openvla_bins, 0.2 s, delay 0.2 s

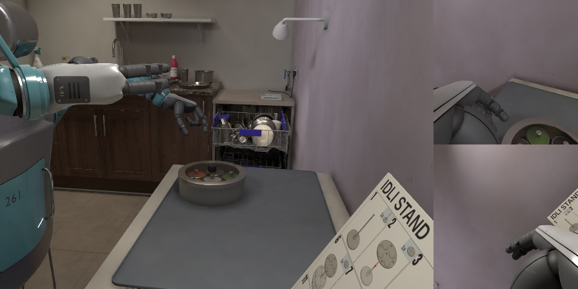R -135 -116 549, 23 -36 90, 97 17 -18, 96, tips 15 -12 123, 21 106 124, 4 106 125. L -64 -44 1114, 38 88 -30, -80 14 -59, 36, tips 16 -11 124, 15 -82 125, 6 -44 74. Camera 456, 2 -96 -29

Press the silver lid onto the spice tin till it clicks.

done
